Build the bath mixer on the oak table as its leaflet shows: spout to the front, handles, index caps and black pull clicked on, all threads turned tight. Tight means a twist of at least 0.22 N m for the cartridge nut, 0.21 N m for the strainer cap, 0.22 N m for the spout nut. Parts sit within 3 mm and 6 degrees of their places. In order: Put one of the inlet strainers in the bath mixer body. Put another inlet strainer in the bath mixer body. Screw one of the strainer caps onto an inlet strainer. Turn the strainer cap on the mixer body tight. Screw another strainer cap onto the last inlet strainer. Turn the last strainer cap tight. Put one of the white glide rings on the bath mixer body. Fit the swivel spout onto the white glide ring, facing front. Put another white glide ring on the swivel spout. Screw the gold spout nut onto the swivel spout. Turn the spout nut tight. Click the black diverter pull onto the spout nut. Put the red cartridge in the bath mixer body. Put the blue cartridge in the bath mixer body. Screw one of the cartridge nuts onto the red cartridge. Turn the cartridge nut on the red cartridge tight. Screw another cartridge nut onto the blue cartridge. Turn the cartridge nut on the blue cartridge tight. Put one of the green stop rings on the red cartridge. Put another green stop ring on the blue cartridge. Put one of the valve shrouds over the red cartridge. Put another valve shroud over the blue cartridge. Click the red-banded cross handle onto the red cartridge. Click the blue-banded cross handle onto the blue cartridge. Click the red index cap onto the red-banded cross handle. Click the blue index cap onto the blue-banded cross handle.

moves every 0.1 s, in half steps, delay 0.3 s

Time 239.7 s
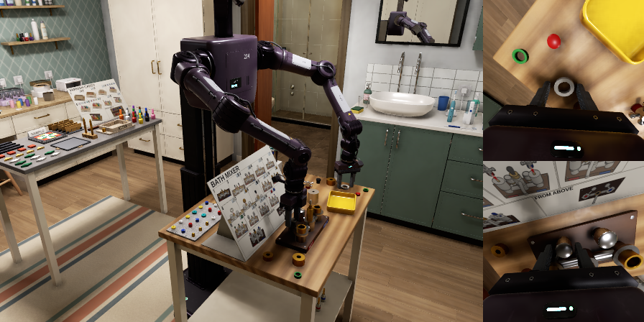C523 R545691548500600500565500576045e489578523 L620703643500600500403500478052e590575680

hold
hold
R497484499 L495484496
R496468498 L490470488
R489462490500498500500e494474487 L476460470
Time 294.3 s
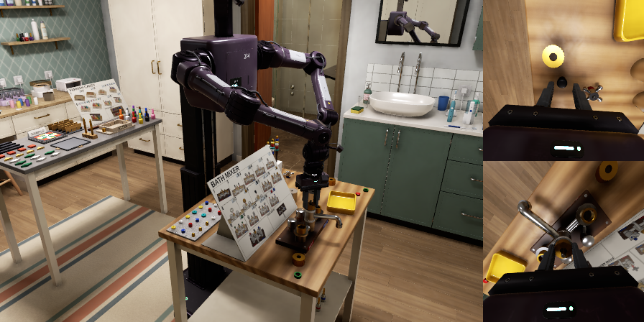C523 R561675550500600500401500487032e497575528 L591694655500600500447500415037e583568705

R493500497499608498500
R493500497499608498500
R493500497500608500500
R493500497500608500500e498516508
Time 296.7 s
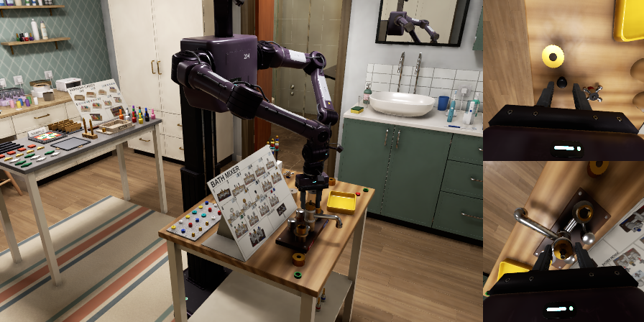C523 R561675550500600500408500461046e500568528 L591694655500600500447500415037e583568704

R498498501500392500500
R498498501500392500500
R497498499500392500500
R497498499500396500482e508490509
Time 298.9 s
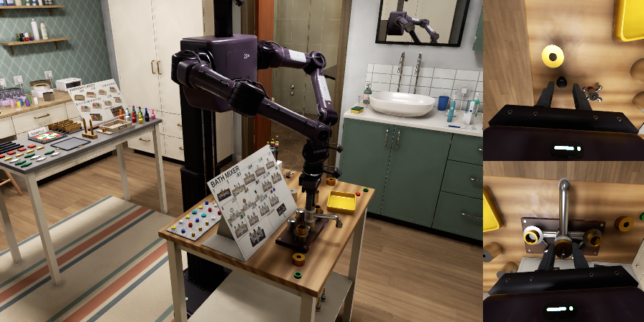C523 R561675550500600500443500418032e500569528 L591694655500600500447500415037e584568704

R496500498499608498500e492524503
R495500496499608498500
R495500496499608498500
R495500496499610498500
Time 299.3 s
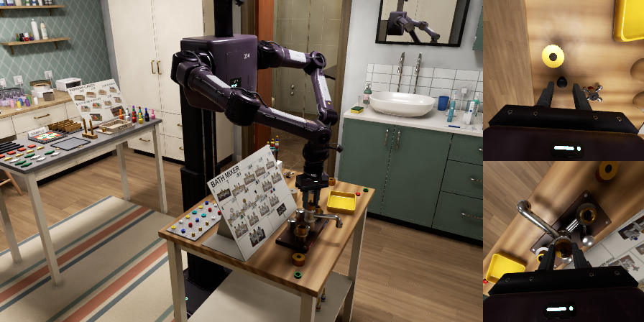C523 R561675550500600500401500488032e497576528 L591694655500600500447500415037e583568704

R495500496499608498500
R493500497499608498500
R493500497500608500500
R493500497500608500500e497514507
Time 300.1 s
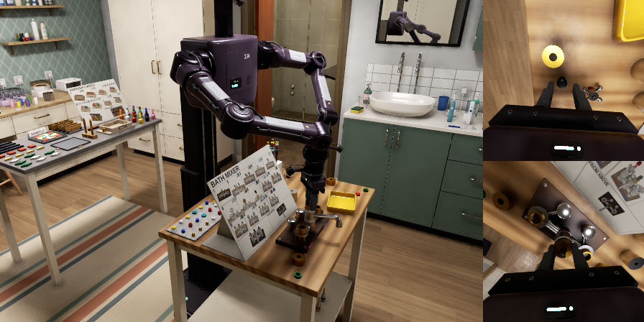C523 R561675550500600500498500600032e493585530 L591694655500600500447500415037e583568705

R493500500500508500500
R493500500500468500500
R498496501500430500500e512478500
R498498501500404500500
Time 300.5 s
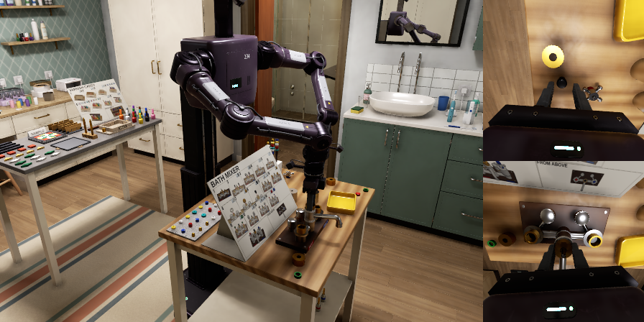C523 R561676550500600500535500594046e493585529 L591694655500600500447500415037e583568705

R498498501500394500500
R498498501500392500500
R498496501502390499500e516470499
R496498500500392500500
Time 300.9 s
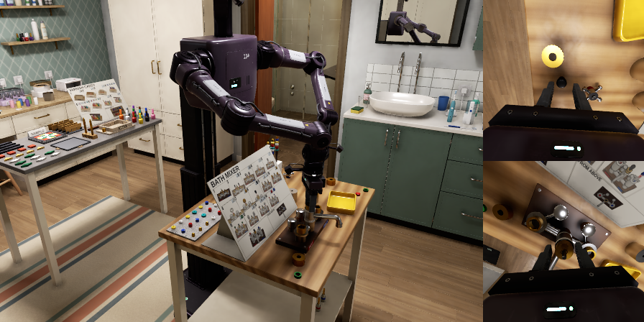C523 R561676550500600500471500596046e495581529 L591694655500600500447500415037e583568704

R494498499500392500500
R497498499500392500500
R498498501500392500500
R496498500500392500500
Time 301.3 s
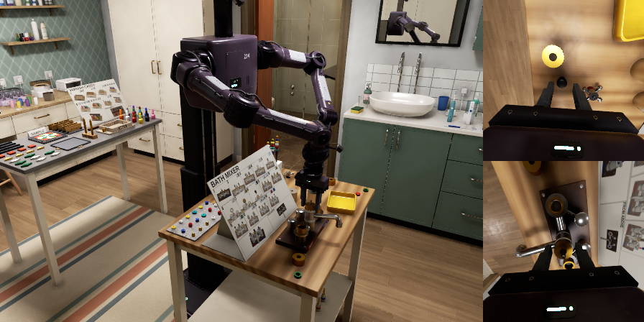C523 R561676550500600500414500551046e497576528 L591694655500600500447500415037e583568704

R497498499500392500500
R497498499500392500500
R497498499502392499500
R497498499502392499500
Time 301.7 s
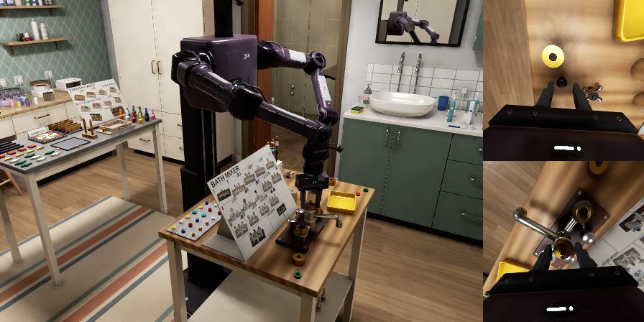C523 R561675550500600500408499461046e500569529 L591694655500600500447500415037e584568704

R496498500500392500500
R496498500500392500500e523464518
R497498499500392500500e518470517
R497498499499398498477e506494506
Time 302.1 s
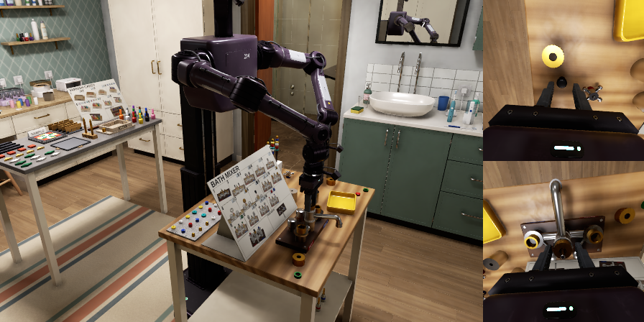C523 R561675550500600500467500405046e503563530 L591694655500600500447500415037e584568704

R497500499500420500500
R496500500500450500500e502506503
R498498501500492500500
R496500500500532500500e492524495
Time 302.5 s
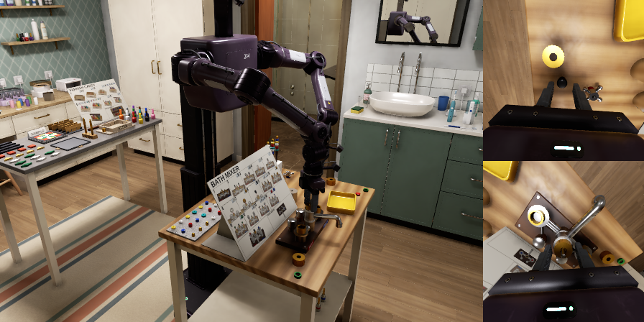C523 R561676550500600500540500408046e505558532 L591694655500600500447500415037e584568704

R497498499500570500500
R497498499502598499500
R497498499499608498500
R497498499499608498500
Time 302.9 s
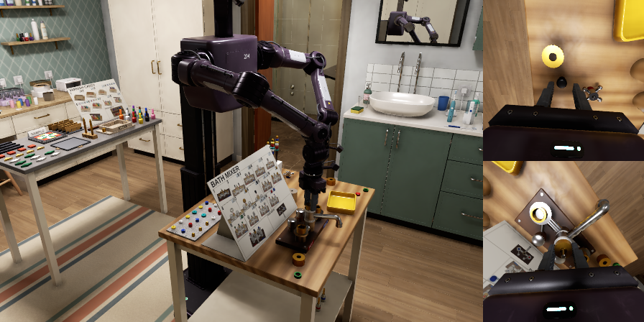C523 R561676550500600500521500402032e503563530 L591694655500600500447500415037e583568705

R496498498501608497500
R496498498499608498500
R496498498499608498500
R496498498499608498500e498518504
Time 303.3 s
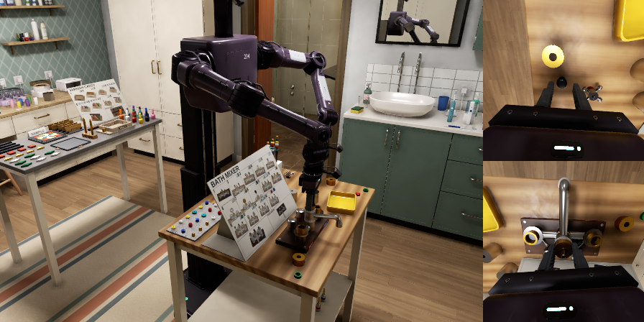C523 R561676550500600500451500413032e501568529 L591694655500600500447500415037e583568705

R496498498499608498500
R496498498499610498500
R495498496499610498500
R495498496499608498500
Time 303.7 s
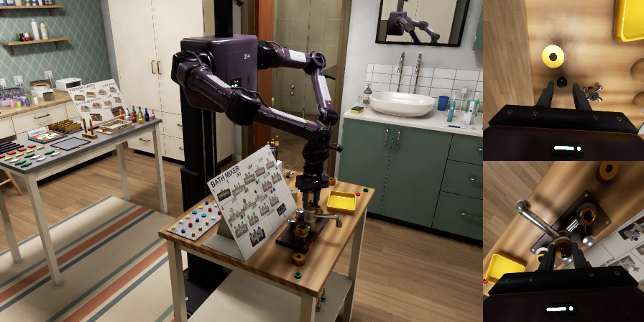C523 R561676550500600500401500487032e497575528 L591694655500600500447500415037e583568705

R495498496499612498500e494522506
R494498499500616500500
R497498502500614500500
R499500503499612498500
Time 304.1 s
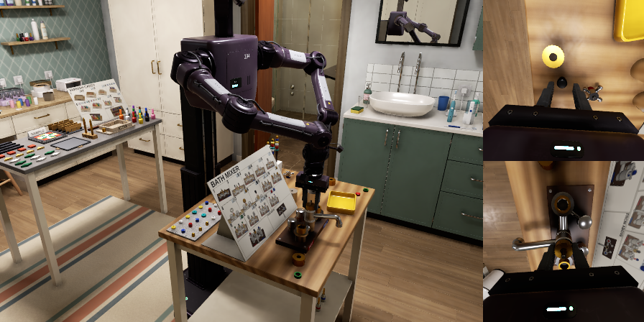C523 R561676549500600500423500563035e495581528 L591694655500600500447500415037e583568705

R500500500500612500500e498516508
R499500498500608500500e503502505
R499500498499586498500e506496501
R496500498499558498500
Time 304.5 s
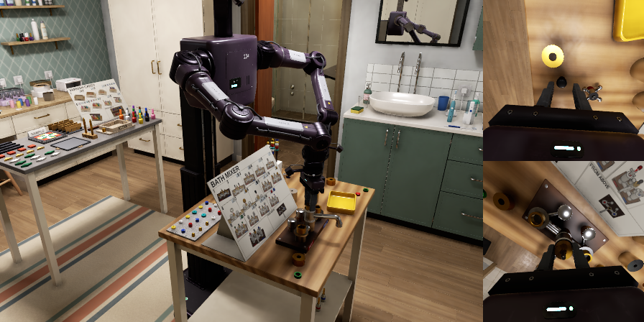C523 R561676550500600500485500599035e493585530 L591694655500600500447500415037e583568704

R494500499500530500500
R496500498500510500500
hold
hold
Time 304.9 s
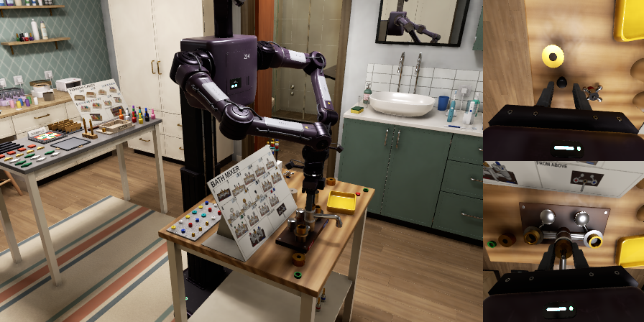C523 R561676550500600500540500592032e493586530 L591694655500600500447500415037e583568705

R496498498500504500514 L499512503
L500526504e507510481
L498528501e508512479
L498522501e505512482
L497512502
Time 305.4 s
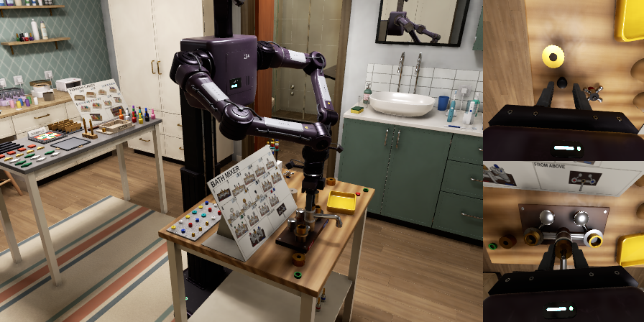C523 R561676550500600500540500592032e493586530 L591696655500600500447500415037e584569703

L497502502
hold
L497498499500500500480
hold
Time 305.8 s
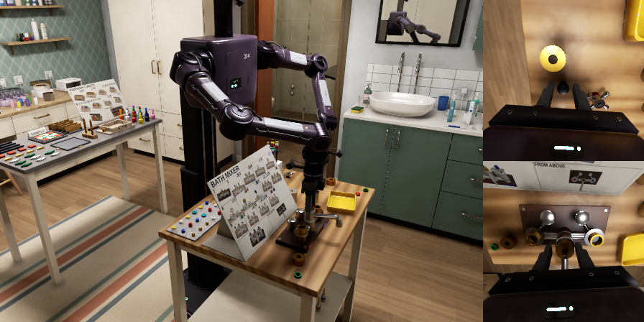C523 R561676549500600500542500591046e493586530 L591701655500600500447500415037e585571701

R497500499
hold
hold
hold
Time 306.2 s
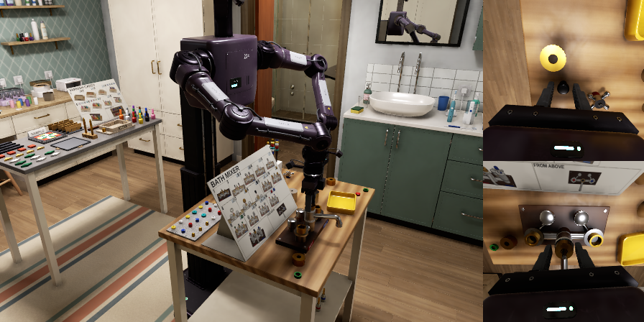C523 R561676550500600500542500591046e493586530 L591701656500600500447500415034e585571701

hold
L498498501500500500494
hold
hold
hold
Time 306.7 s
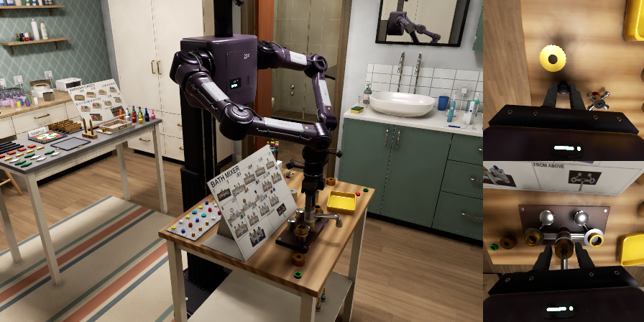C523 R561676550500600500542500591046e493586530 L591701656499600500447500415022e585571701

R497484499e507484496 L495486496
R494466499e509468487 L493472488
R490444492499498498500e505452478 L489462467
R482434486500496500500e495442470 L482458445
R461440468500494500500e476438458 L474456422
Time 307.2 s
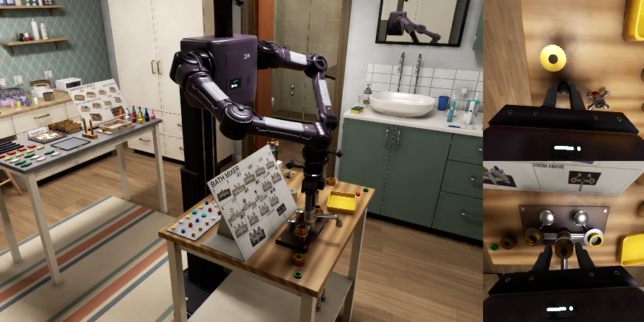C523 R561673550500600500542500591046e493582528 L591699655499600500447500415022e584569702

R439456448500494500500e453452452 L471458405502498499500
R424478435501492502500e430474452 L468458397
R414498427501490502500e419488457 L467460395
R410510424500490500500 L468462400
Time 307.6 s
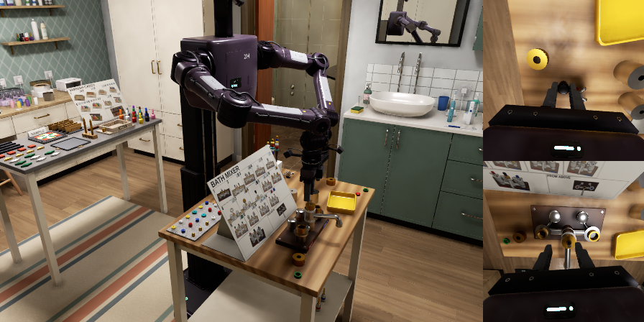C523 R555661545501600499538500592046e486570518 L587690641500600500447500415022e588569694

R410514424500490500500 L469462401500498500500
R411514426500488500500 L471462400
R411514426500488500500 L469464399
R410514424500488500500 L469462399e498496402
